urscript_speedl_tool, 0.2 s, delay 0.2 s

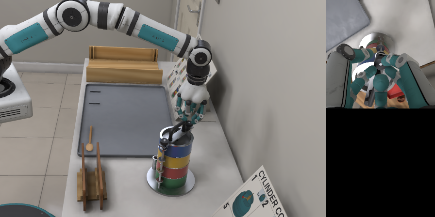R 167 757 1151, 0 100 0, 21 0 -98, 32, tips 0 -34 147, 16 -6 147, 9 13 146, 13 -17 93, -16 -4 147. Base. Camera 997, 5 53 85, 100 -9 0

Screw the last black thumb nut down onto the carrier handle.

speedl(in_tool([-0.001, -0.001, 0.027, 0.00, 0.00, 0.23]), a=5)
rq_move(204)
set_thumb([0.000, 0.000, 0.000])
set_index([0.000, 0.000, 0.000])
set_middle([0.000, 0.000, 0.000])
set_ring([0.000, 0.000, 0.000])
set_little([0.000, 0.000, 0.000])
set_base([0.000, 0.000, 0.00])
